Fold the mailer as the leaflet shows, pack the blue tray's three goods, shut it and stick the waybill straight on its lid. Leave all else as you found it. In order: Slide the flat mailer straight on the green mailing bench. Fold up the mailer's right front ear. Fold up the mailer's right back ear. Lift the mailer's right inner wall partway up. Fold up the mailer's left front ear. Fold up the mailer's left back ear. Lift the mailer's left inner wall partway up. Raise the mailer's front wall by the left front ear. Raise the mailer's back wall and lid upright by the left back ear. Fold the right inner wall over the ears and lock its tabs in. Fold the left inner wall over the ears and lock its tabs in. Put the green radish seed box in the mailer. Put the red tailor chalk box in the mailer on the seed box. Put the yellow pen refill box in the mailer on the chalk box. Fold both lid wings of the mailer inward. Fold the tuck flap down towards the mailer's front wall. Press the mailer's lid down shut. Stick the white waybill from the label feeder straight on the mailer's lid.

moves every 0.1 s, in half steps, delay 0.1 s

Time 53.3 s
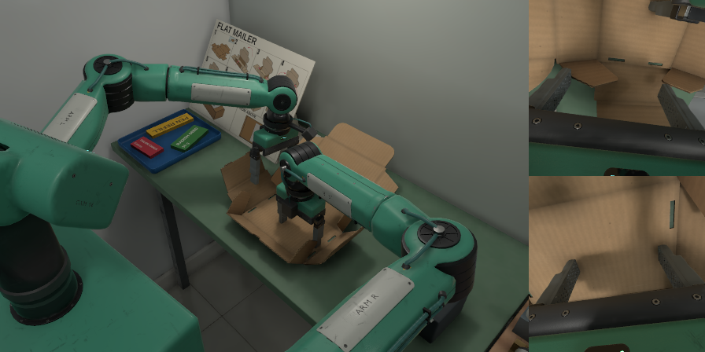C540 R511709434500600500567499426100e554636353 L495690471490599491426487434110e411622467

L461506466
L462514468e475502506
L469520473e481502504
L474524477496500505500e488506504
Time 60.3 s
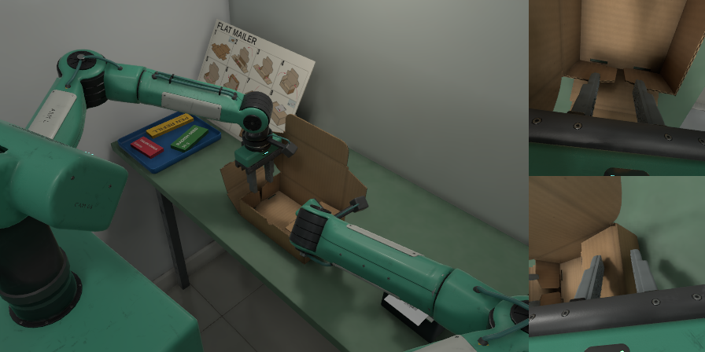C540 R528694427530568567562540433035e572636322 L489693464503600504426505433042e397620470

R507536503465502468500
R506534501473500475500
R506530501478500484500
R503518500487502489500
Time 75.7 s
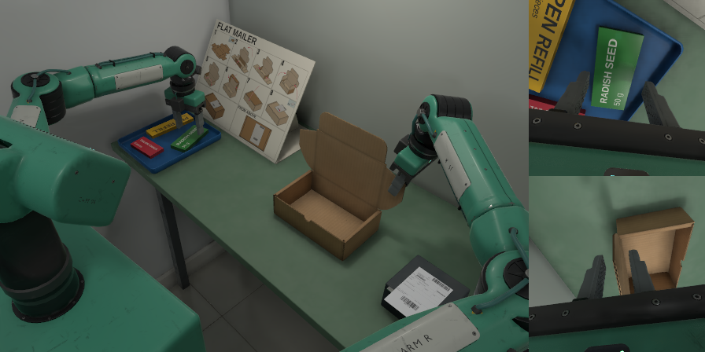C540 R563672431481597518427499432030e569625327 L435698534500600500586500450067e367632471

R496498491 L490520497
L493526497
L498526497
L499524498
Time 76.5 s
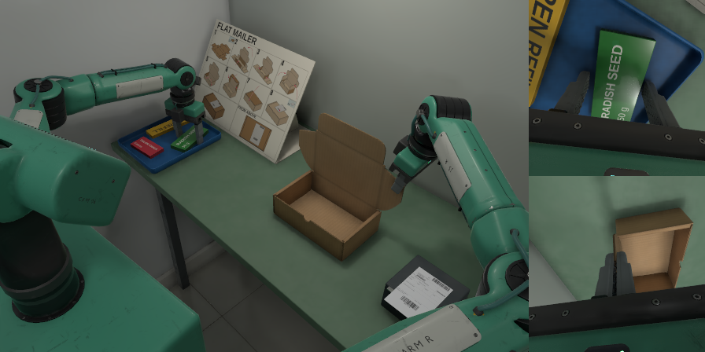C540 R563672430481597518427499432002e569624326 L434707534500600500586500450067e367636471

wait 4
L498496497
hold
hold
hold
L500498497500500500497
L500498497500500500496
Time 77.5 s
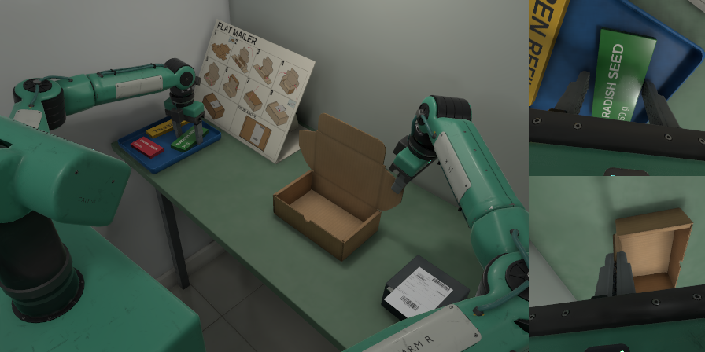C540 R563672430481597518427499432002e569624326 L434707534500600500586500450067e366636471

hold
L500496497500500500497
hold
L499496498500500500497
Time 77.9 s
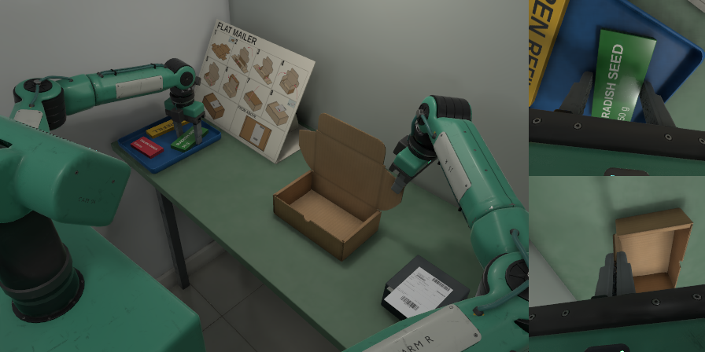C540 R563672430481597518427499432002e569624326 L434707534500600500586500450060e366636471

hold
L500498497501500502497
hold
L500498497502500499497
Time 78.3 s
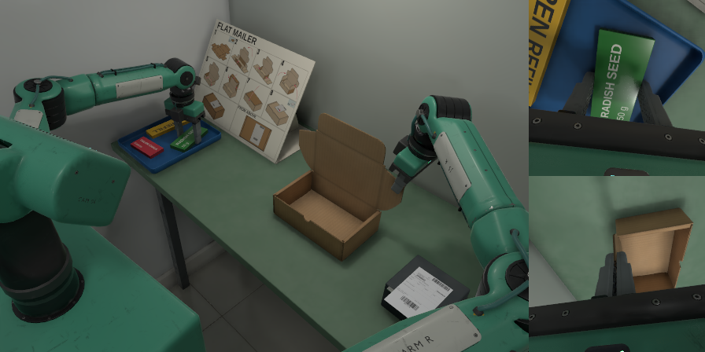C540 R563672430481597518427499432002e569624326 L434707534500600500586500450055e367636471

hold
L500498497500500500500
L500486497
L500466497
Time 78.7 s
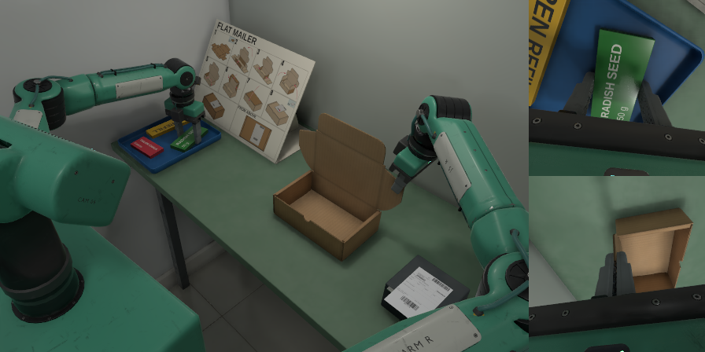C540 R563672430481597518427499432002e569624326 L434707534500600500586500450054e367636471

R499498496 L503442493502504499500e503476500
L510424486502510499500
L529428469500528500500
L558450444500556500500
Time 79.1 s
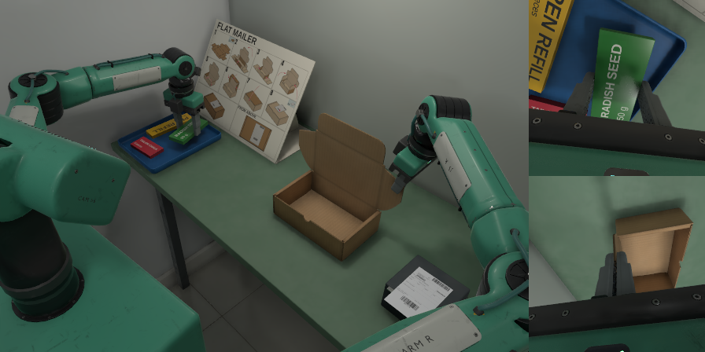C540 R563672430481597518427499432002e569624326 L435696533500600500585500447054e365631470

L577472425500574500500e532488504
L581484420500582500500e541488505
L578488424500582500500e542492504
L578488424500584500500e551496505
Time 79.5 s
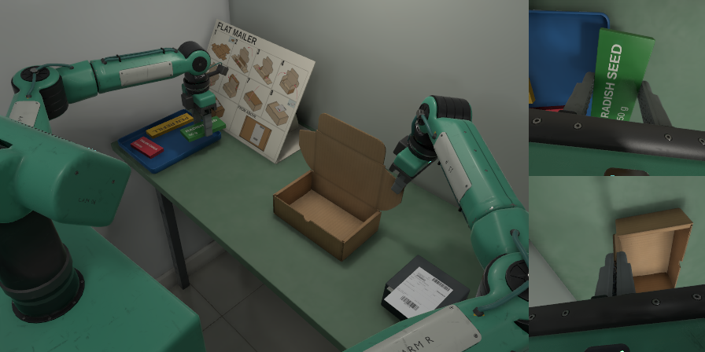C540 R563672430481597518427498432002e569624326 L449689519500600500549500413054e370628471

L576488424499584498500e550498504
L576488424499584498500e554500503
L578488424500584497500e560494501
L582490422502582499500
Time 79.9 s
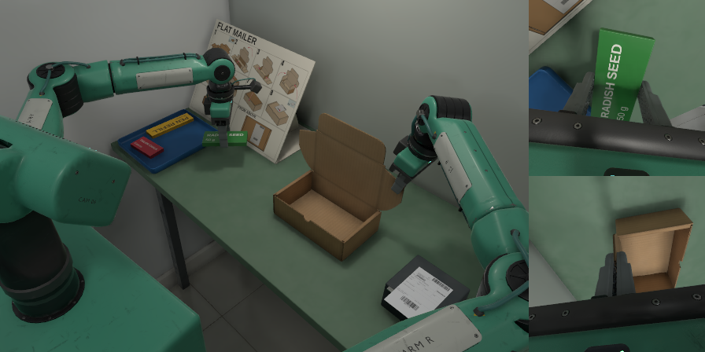C540 R563672430481597518427499432002e569624326 L466687504500600500488500401054e379627472

L584488415500574500500
L588492410499562498500
L587492408499546498500e582496491
L586494407500530500500e586492485
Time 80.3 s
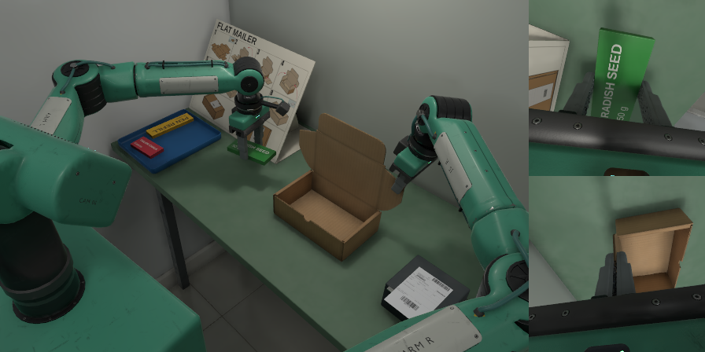C540 R563672430481597518427499432002e569625326 L485686486500600500438500421054e393626471

L584496405500516500500e588496481
L584498405e590500478
L583498406e589502473
L583498406e594502467
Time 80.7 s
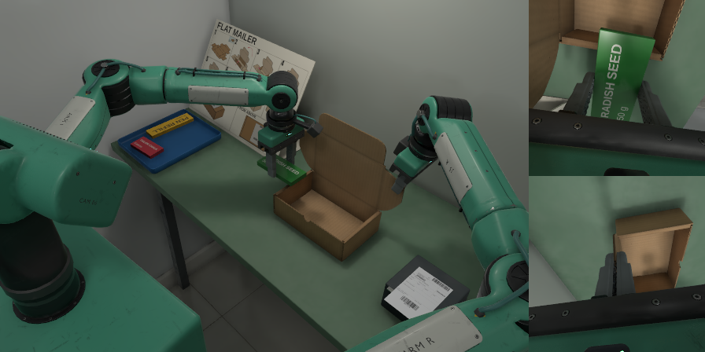C540 R563672430481597518427499432002e569624326 L504685467500600500427500432054e411625468

L578504410e589504463
L573514416e585510461
L553534437
L525558470
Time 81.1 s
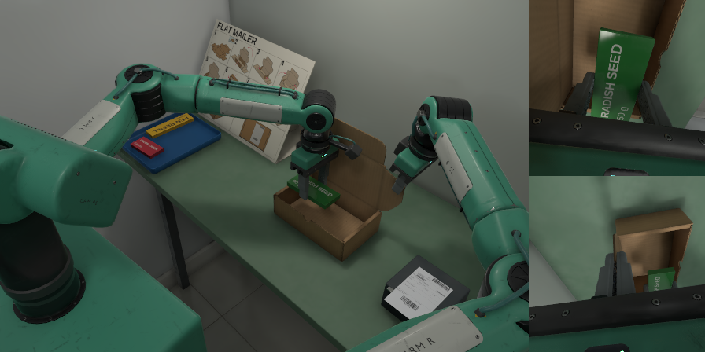C540 R563672430481597518427499432002e569624326 L522687448500600500427500432054e430625460

L504572492
L497572500
L497558500e506528498
L497540500
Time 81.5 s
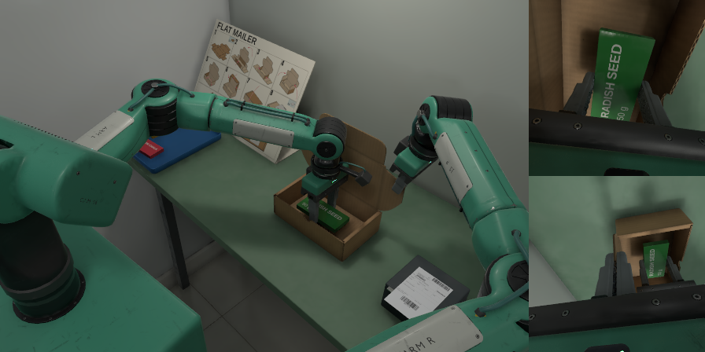C540 R563672430481597518427499432002e569624326 L525701444500600500427500432054e435633458

L497522500
hold
hold
hold
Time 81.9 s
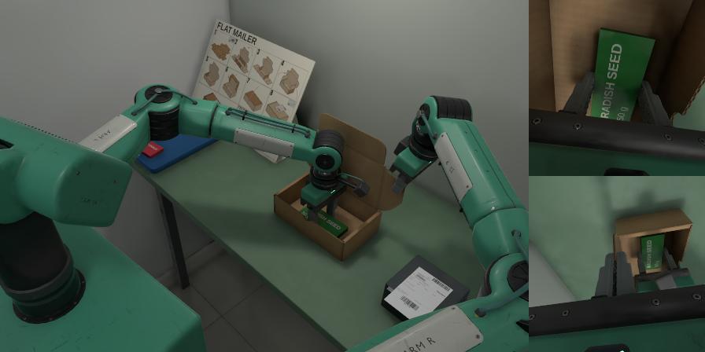C540 R563672430481597518427499432002e569624326 L525707444500600500427500432054e435635458

L498500501500500500509
hold
hold
hold
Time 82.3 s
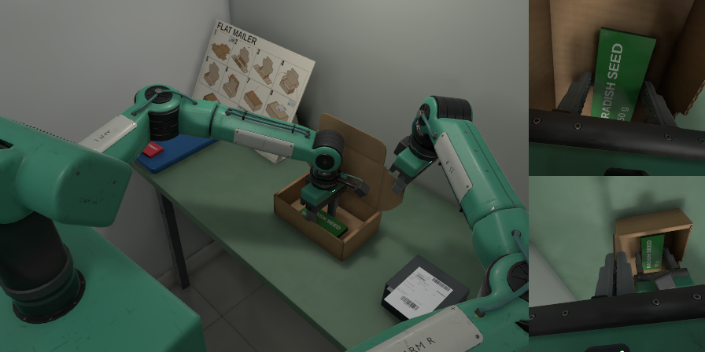C540 R563672430481597518427499432002e569624326 L525707444500600500427500432063e435636458

L498486497
L498468497
L497448500
L498434501
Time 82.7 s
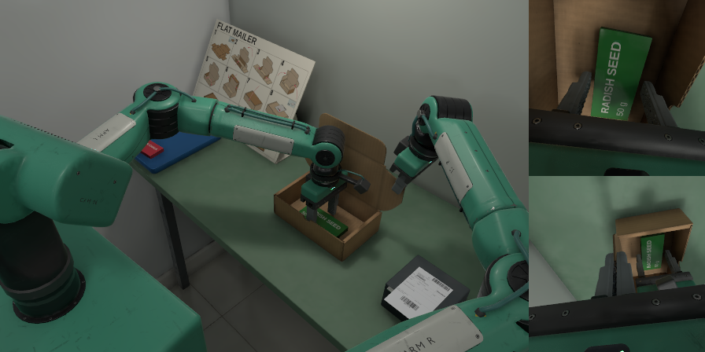C540 R563672430481597518427499432002e569624326 L525703444500600500427500432063e435634458

L493428507
L483428514e484462504
L462444537
L439470563
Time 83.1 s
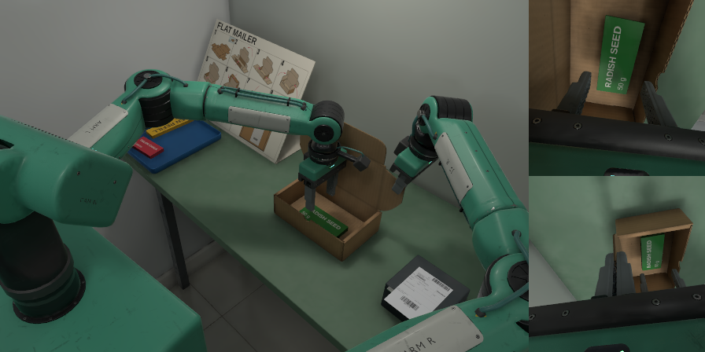C540 R563672430481597518427499432002e569624326 L523688446500600500427500432063e432627459

L422492583500498500500
L416496589e420502533
L420496587500498500500e423496526
L420496584
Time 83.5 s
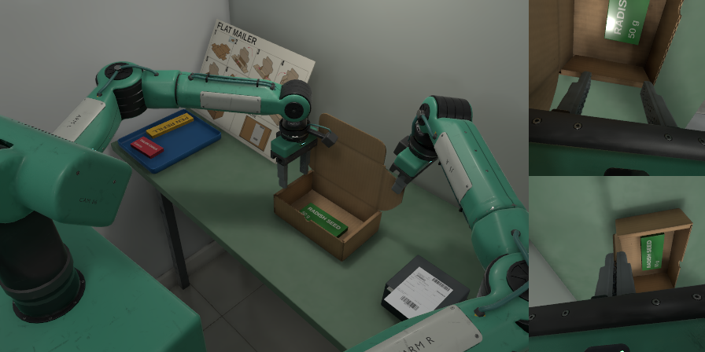C540 R563672430481597518427499432002e569624326 L507686464500600500428500431063e416626466

L416498582
L411500581500498500500
L404500576e418502512
L399500568500498500500
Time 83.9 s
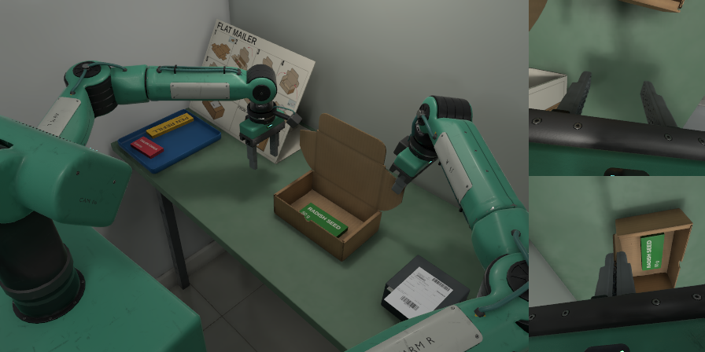C540 R563672430481597518427499432002e569624326 L488686481500600500429500430063e398627471

L391498561501496502500
L386502557
L388502553500498500500e410508495
L388502553500498500500e411504490
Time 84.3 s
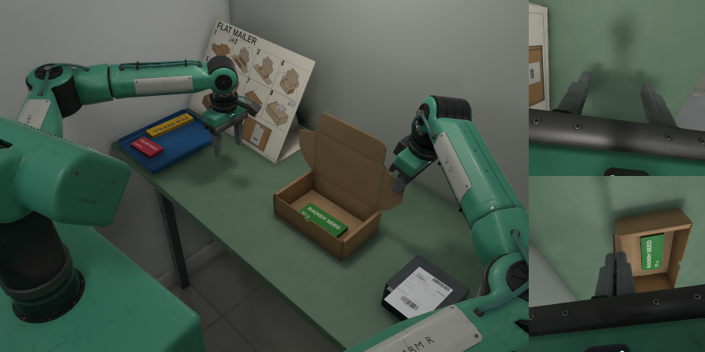C540 R563672430481597518427499432002e569624326 L464687495500600500430500429063e377628472

L387500552500496500500e416508486
L385500553e418512482
L388500553501498502500e427512481
L386502554501498502500e433510479
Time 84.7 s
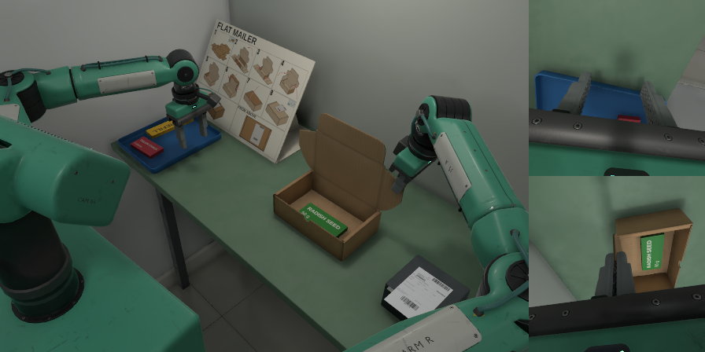C540 R563672430481597518427499432002e569624326 L440688506500600500431500427063e357629468

L386502554501496502500e436508477
L387500552
L399510545500498500500
L416526538500498500500
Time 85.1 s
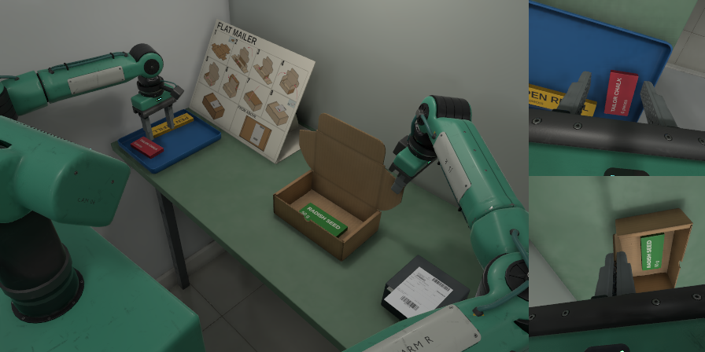C540 R563672430481597518427499432002e569624326 L415689518500600500433500426063e342632463

L447536526
L477540509
L497530500
L500514497
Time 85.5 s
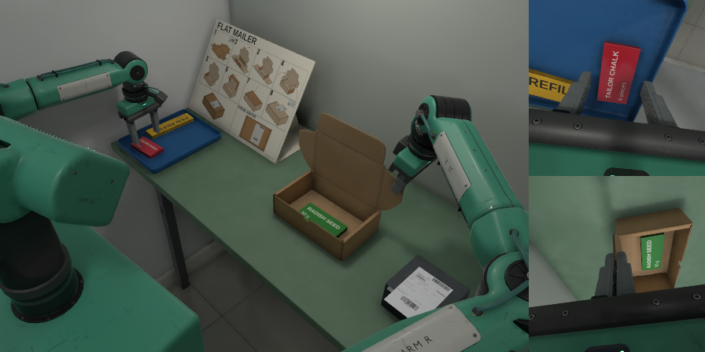C540 R563672430481597518427499432002e569625326 L405697522500600499433499425063e336635460

L500500497
hold
hold
L499508496
L500520493
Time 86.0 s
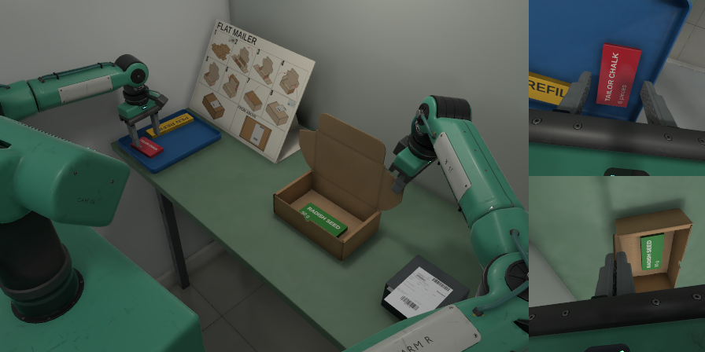C540 R563672430481597518427499432002e569625326 L405698522500600500433500425063e336635460

L500526493
L500526497
L499524498
L500520497e507500503
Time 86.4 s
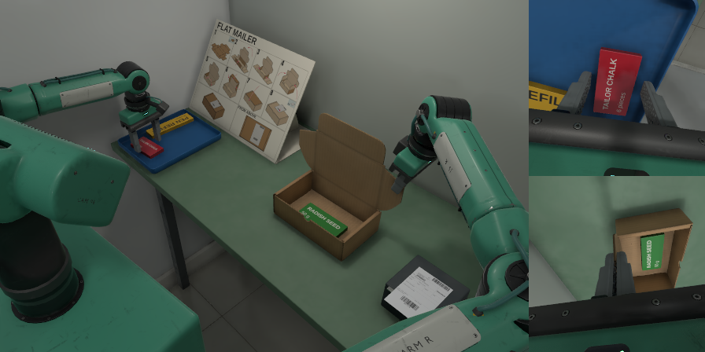C540 R563672430481597518427499432002e569625326 L405704522500600500433500426063e336637460

L500510497e507494503
Le504500502
hold
hold
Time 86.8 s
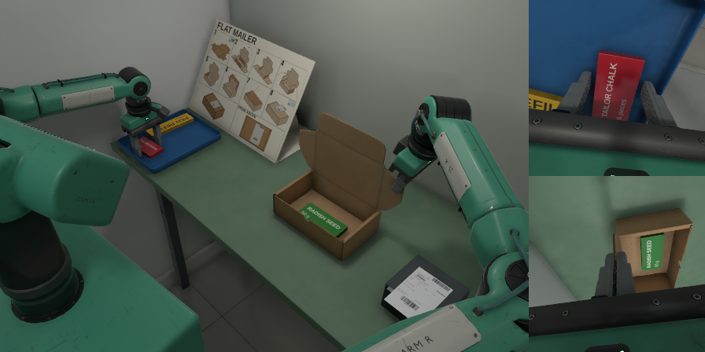C540 R563672430481597518427499432002e569624326 L405707522500600500433500426063e337637461

L500498497500500500497
L500498497500500500496
hold
L499496498502500499497
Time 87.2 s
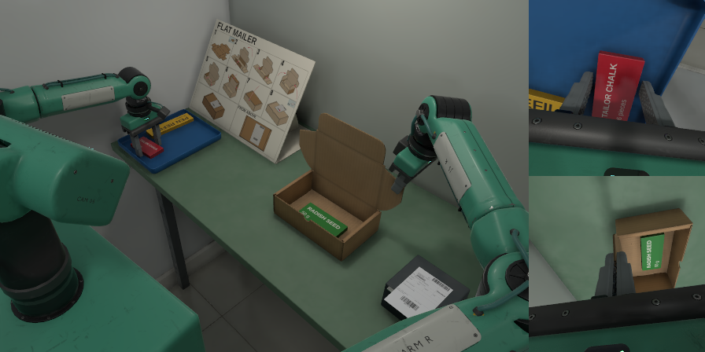C540 R563672430481597518427499432002e569624326 L405707522500600500433500426059e337637461

hold
L500496497500500500497
hold
L500496497500500500497
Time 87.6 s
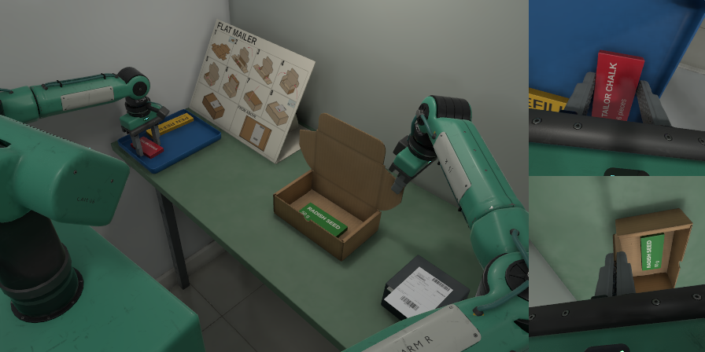C540 R563672430481597518427499432002e569624326 L405707522500600500433500426053e336637460

hold
L500498497500500500497
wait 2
L499494498
L499478498
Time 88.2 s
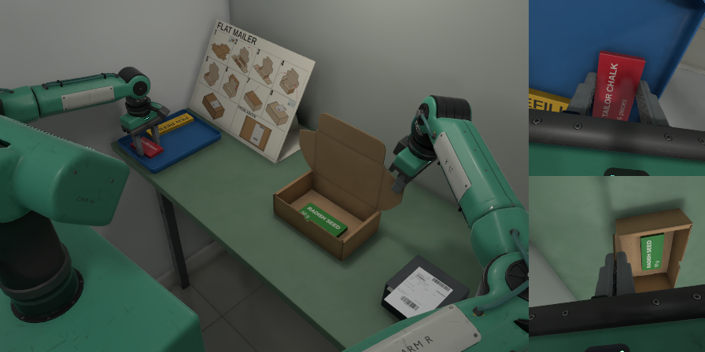C540 R563672430481597518427499432002e569624326 L405707522500600500433500426049e337637461

L500456497
L508436494
L521426488
L552438473501502502500e529476513
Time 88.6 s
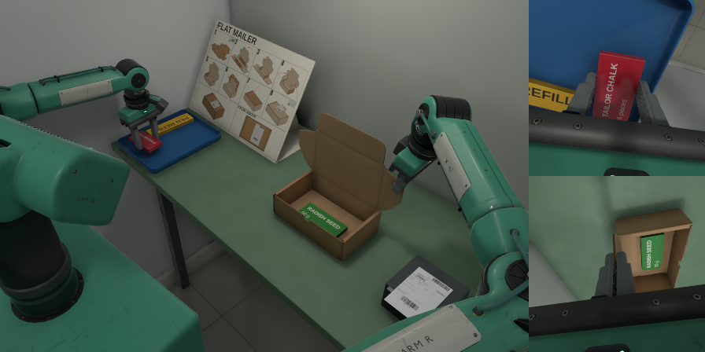C540 R563672430481597518427499432002e569624326 L406699522500600500433500426049e336636460

L585460457
L608476447500504500500
L614486446500504500500
L612490444500504500500e577488528
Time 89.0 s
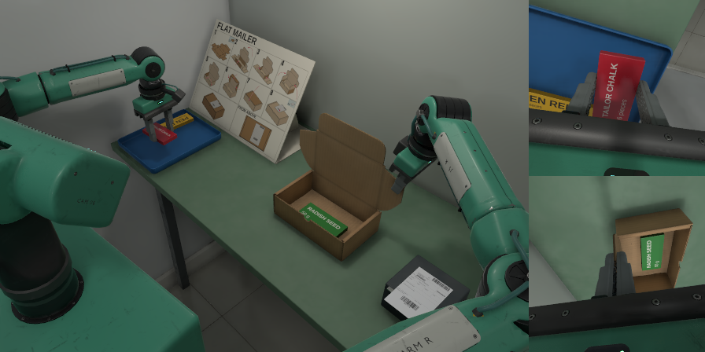C540 R563672430481597518427499432002e569625326 L422690514500600500432500427049e344632464

L612490444e583488527
L614490443500504500500e588486523
L612490444e593488520
L612488444499504498500e595490516
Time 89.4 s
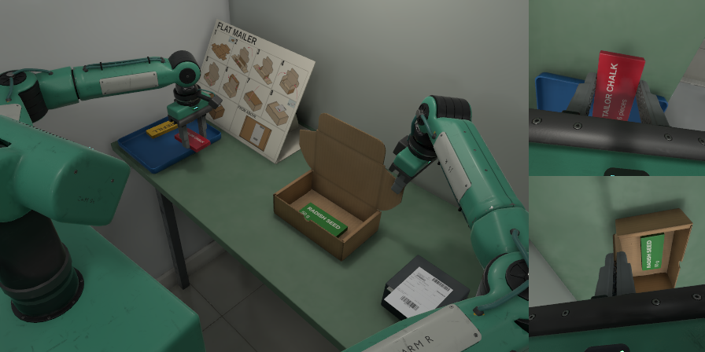C540 R563672430481597518427499432002e569624326 L446688503499600500430500428049e360629469

L611490445499504498500e597494512
L611490442500504500500e603494507
L609490439e604494501
L605492434500502500500e603494495
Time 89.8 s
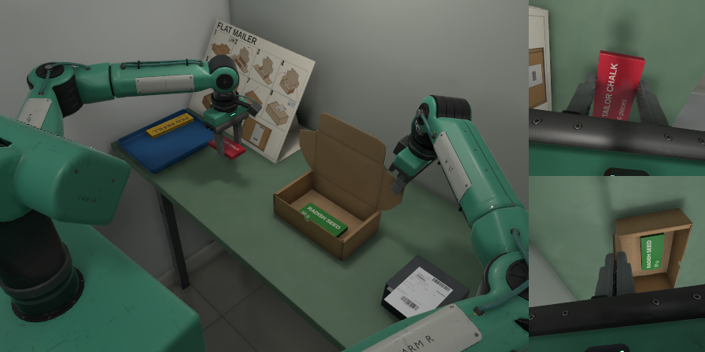C540 R563672430481597518427499432002e569624326 L471686492500600500428500430049e381627472

L599492429e596494490
L593494421502502499500e594498487
L588494417e589498483
L582498412e586500480
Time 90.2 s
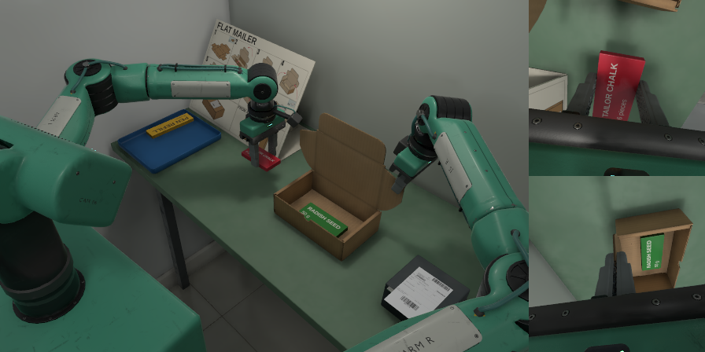C540 R563672430481597518427499432002e569624326 L493685477499600500427500431049e401625470

L579498411499500498500e586500475
L580498408e589502470
L578498410e590500465
L576502411e590504460
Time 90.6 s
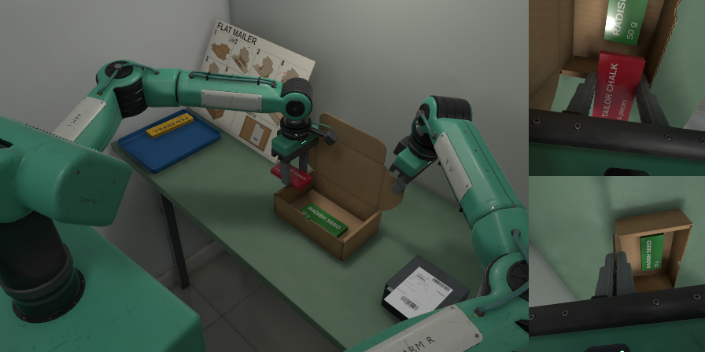C540 R563672430481597518427499432002e569624326 L512685459500600500427500431049e419625465

L572508419500500500500e583508458
L550534442e561522469
L523558471e536538484
L506568491e518540494
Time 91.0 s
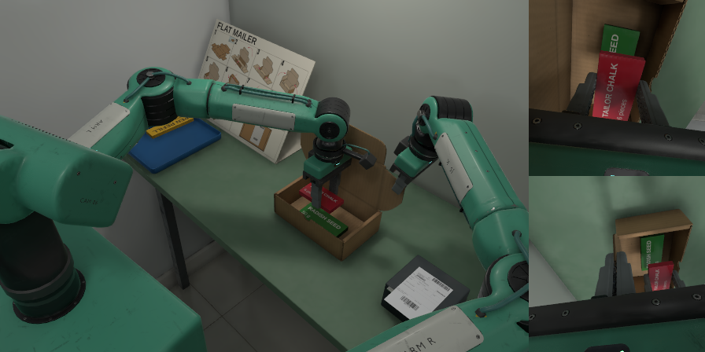C540 R563672429481597518427499432002e569624326 L527689442499600500427500431049e436626457

L499564498
L496546501
L497530500
L497512500
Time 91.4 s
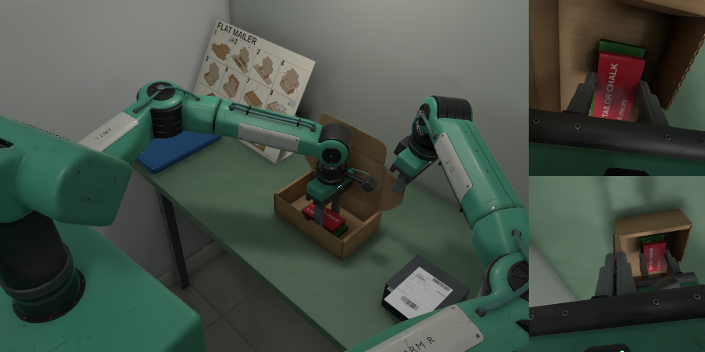C540 R563672430481597518427499432002e569624326 L528702441500600500427500432049e438633457

hold
L497502500
hold
L497498500
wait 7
L497498500500500500509
hold
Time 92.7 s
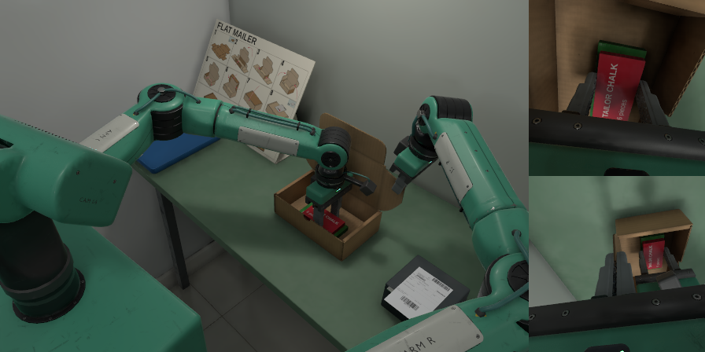C540 R563672430481597518427499432002e569624326 L528704441500600500427500432049e438634457

hold
L499486498
L499468498
L499448498
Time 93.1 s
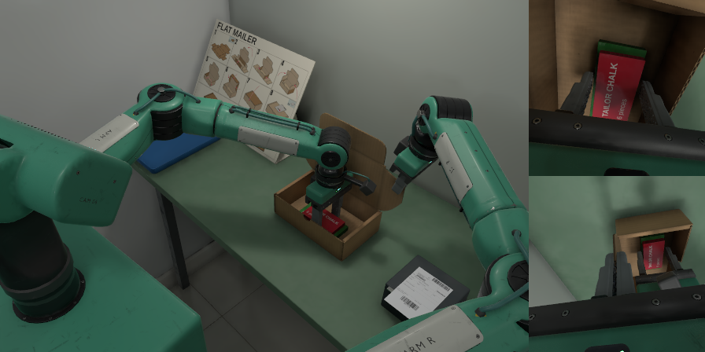C540 R563672430481597518427499432002e569624326 L528703441500600500427500432058e437634457

L496432501
L481434518500496500500
L457448546500490500500e456470521
L434468569500482500500
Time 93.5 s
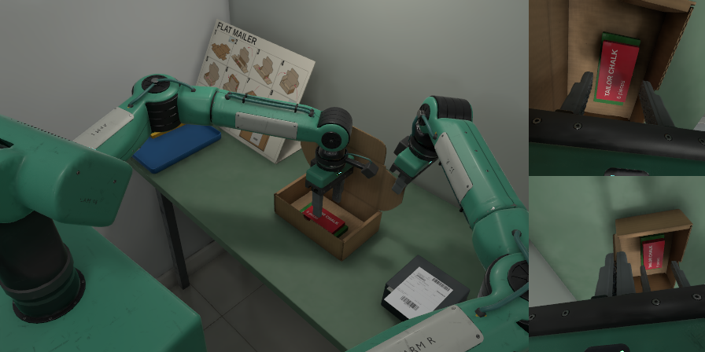C540 R563672430481597518427499432002e569624326 L527690442500600500428500431058e435628458

L422486583500478500500
L416496589500478500500
L416498589500478500500e421500530
L418498588500476500500e421498524
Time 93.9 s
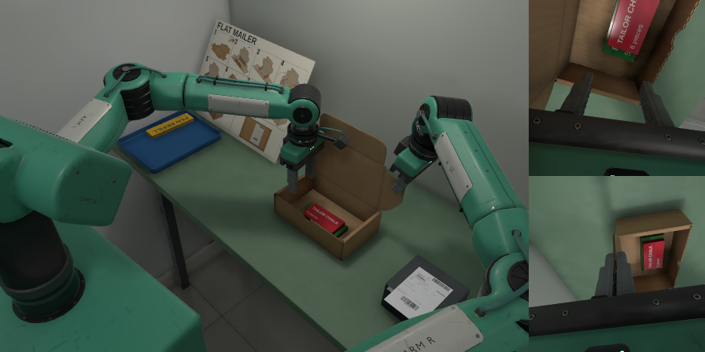C540 R563672430481597518427499432002e569624326 L511686459500600500439500421058e418626466

L418496588500476500500e424502520
L415498588501474502500e428506517
L414498589501472502500e431506513
L412500590500468500500e431506510
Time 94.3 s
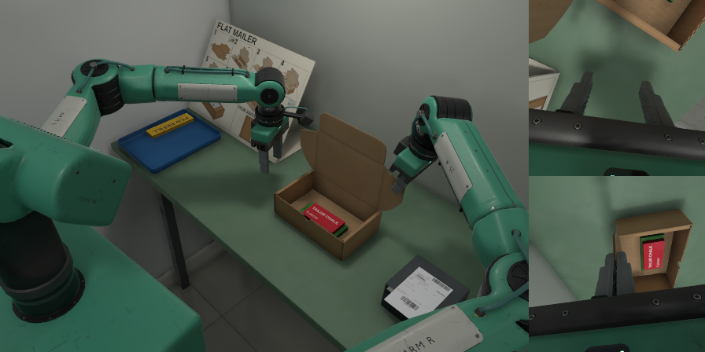C540 R563672430481597518427499432002e569624326 L493686478500600500454500411058e401625470

L412500590500464500500e436508507
L412502590500460500500e442510505
L409502592501458502500e444506501
L410502591501458502500e453504499
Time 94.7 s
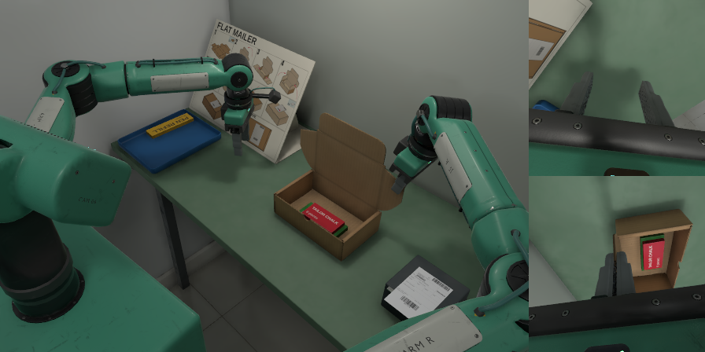C540 R563672430481597518427499432002e569624326 L474687498500600500480500402058e384627472

L410500591500456500500
L412500590500456500500
L410502591501458502500
L409502592501458502500e482506498
